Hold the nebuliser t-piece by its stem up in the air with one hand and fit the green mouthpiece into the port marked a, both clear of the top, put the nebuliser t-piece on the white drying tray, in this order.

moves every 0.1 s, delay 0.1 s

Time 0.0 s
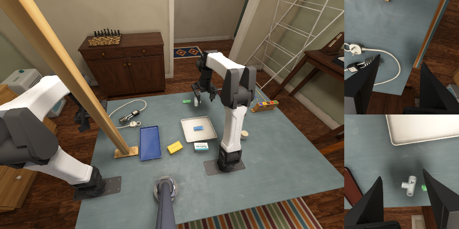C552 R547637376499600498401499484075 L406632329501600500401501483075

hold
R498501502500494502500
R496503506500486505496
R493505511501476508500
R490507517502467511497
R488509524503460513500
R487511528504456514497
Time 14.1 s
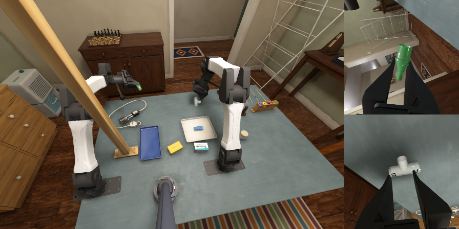C552 R548651402465594506487501401040 L445631411586528542459588524022

R492533499498500502500
R493528498498500502500
R494523498
R495520497
R495517497497500501500
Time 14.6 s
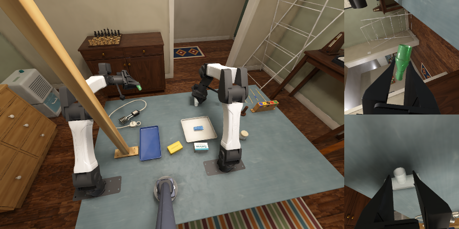C552 R546659401464593504488499401040 L445631411586528542459588524022

hold
hold
hold
R495511498498500501460
hold
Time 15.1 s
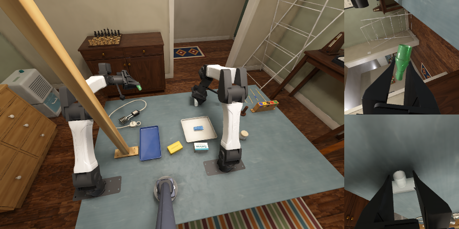C552 R546661401464593503488498401040 L445631411586528542459588524022

hold
hold
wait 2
R498493495 L500482503507499500500
R500475493499501502500 L496477506510498500500
R498461494498507504500 L492470507515497500500
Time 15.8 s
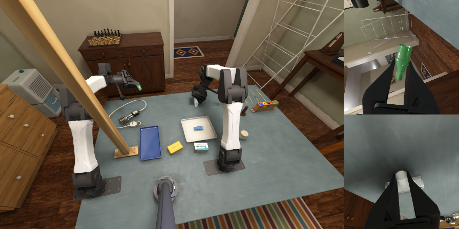C551 R551656407464593503488499401021 L449626417586528542459588525022

R493451497497514507500 L489461505519497500500
R474453502495521511500 L488452500523497499500
R454462503491528515500 L485444495526497499500
R433470498485532519500 L483440489528496499500
R415477492480533522500 L483440482529497499500
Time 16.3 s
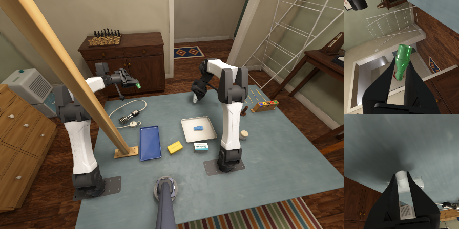C552 R542651401458591505473493404021 L442626411585522548459584535022

R401479485475533524500 L486441476530497499500
R396482480470533525500 L488444471530498499500
R398482477466532524500 L489447467530498500500
R403479476463532523500 L489450463529498500500
R407473474461530521500 L489452458529498500500
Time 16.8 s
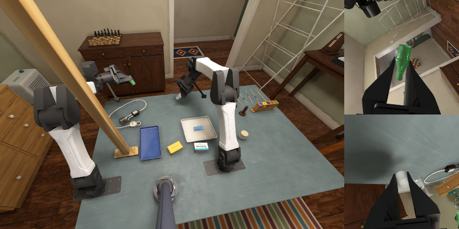C552 R512644395440580500450462422020 L438613402583508556457573553022

R409468471459528520500 L490454454529498501500
R411464467457525518500 L492457450528498501500
R413461464455522517500 L495461447528498502500
R417460462453519515500 L497466447525497502500
R421459460451516512500 L499472450522496501500
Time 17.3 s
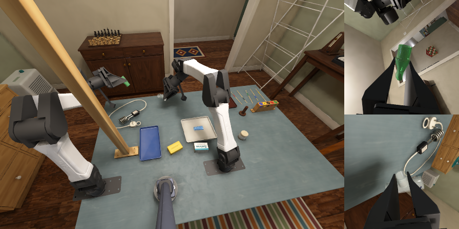C552 R481633381424563486445425465020 L435603385580493560454556569022

R427461460452513510500 L503478456518496501500
R433463459454510507500 L508484465515496500500
R439468461460506505500 L510490475512497500500
R446472465467503503500 L510494485509497501500
R455480473475501502500 L509500494505498500500
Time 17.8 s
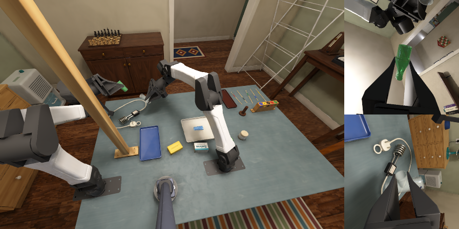C552 R461622367418548470448415504020 L437601373579486560451546575022

R465486482483500502500 L510505499502499500500
R475491492 L508505501501499500500
R484495499494501501500 L505505501
R489498502497501501500
hold
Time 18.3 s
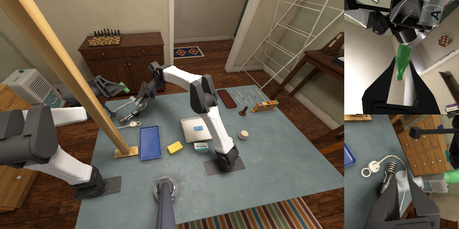C552 R451618361418543463448416518021 L440601372579485560452545575022

hold
hold
R495496502500499504500 L501505501500498500500
R494491502501498506500 L500505502500497499500
R494488501501497507500 L500507502499497499500
R494485501501497508500 L500508502499496499500
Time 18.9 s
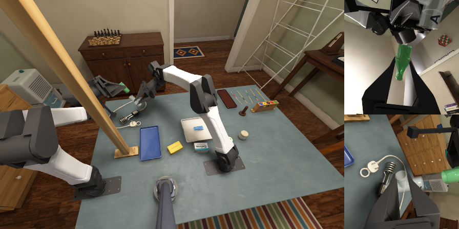C552 R450618361417543463449416518021 L439602372578485560451546575022

R494485500501497508500 L500508501499496499500
R494487500500497508500 L499509501498496499500
R495488500500497507500 L499508501
R495487500500497507500 L499507501499497499500
R495488500500497507500 L499507501499497499500
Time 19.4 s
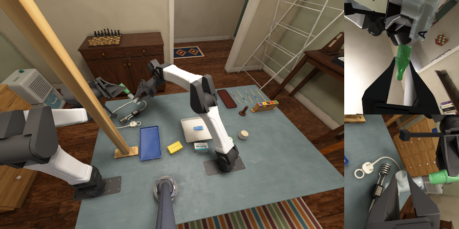C552 R450614361416539462453413517021 L439604372577486563450548572022

R496488500 L500508500
hold
hold
L500503501
hold
